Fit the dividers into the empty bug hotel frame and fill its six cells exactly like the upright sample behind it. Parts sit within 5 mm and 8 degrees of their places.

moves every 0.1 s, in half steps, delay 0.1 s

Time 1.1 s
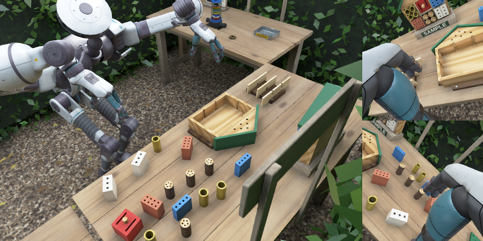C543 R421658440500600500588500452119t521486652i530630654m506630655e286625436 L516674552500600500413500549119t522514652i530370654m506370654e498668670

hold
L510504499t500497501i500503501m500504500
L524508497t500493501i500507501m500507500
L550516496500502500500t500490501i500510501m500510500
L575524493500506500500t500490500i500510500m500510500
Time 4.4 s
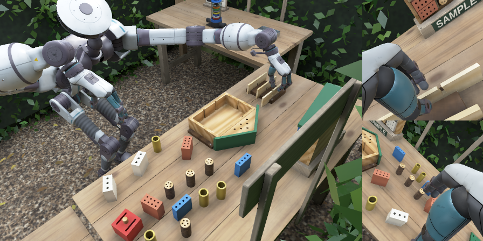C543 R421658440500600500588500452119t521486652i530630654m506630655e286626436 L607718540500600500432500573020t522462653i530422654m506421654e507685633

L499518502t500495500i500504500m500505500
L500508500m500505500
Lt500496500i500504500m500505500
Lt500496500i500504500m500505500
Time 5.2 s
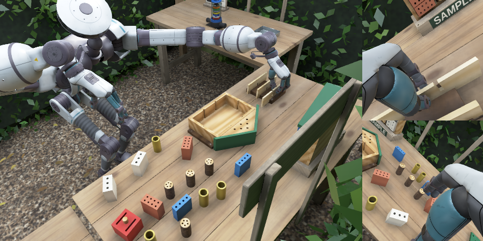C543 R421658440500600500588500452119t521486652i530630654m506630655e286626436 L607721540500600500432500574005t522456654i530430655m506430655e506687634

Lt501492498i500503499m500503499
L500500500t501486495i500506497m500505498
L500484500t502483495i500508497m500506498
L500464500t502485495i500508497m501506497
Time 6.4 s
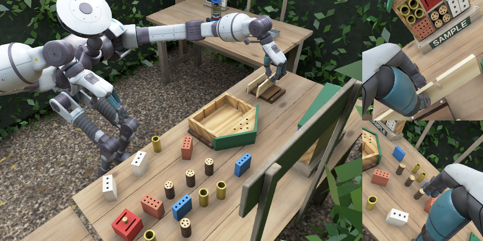C543 R421659440500600500588500452119t521486652i530630654m506630655e286625436 L594698533501600500432500574003t522454653i529430654m506431655e507677634

L404500438499500502500e499506511
L404500438e499502506
L405500439
L404500438
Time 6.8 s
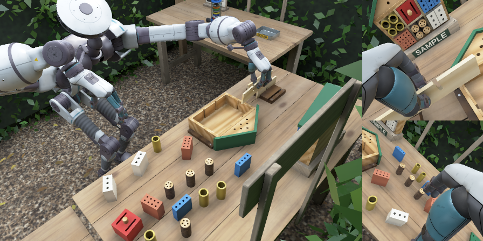C543 R421658440500600500588500452119t521486652i530630654m506630655e286625436 L574698520501600500432501573003t522454653i529430654m506431655e507678637

L404500438
L404500438
L405500439e502496471
L405500439e502492467
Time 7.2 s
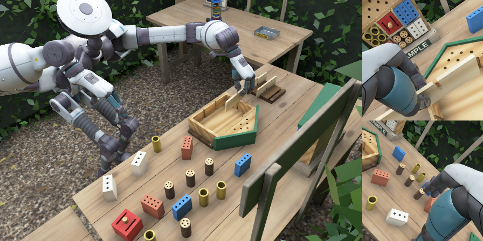C543 R421658440500600500588500452119t521486652i530630654m506630655e286626436 L553698507501600500432501573003t522454653i529430654m506431655e507680633

L409502441e501496464
L417510448e501502464
L440516463e501506473
L464522478e500510487
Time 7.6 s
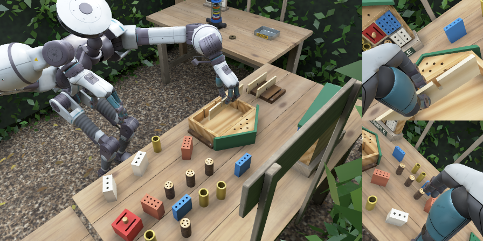C543 R421659440500600500588500452119t521486652i530630654m506630655e286625436 L534699496501600500432500574003t522454653i529430654m506431655e507679626

L487516491
hold
L500500500
hold
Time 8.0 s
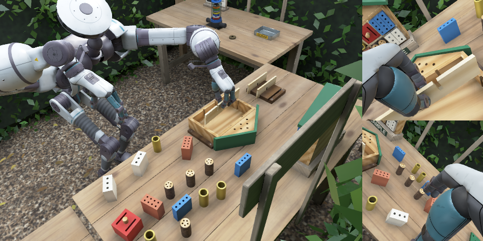C543 R421658440500600500588500452119t521486652i530630654m506630655e286626436 L531702494500600500432500574003t522454653i529430654m506431655e507680624

hold
L500500500496508495500
L497502501493514492500
L499504502
L500504500
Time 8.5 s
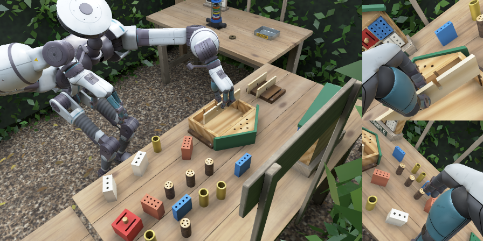C543 R421658440500600500588500452119t521486652i530630654m506630655e286626436 L531702494504600497437505577003t522454653i529430654m506431655e507682626

L500510500
L500516500
L500516500
L500514500
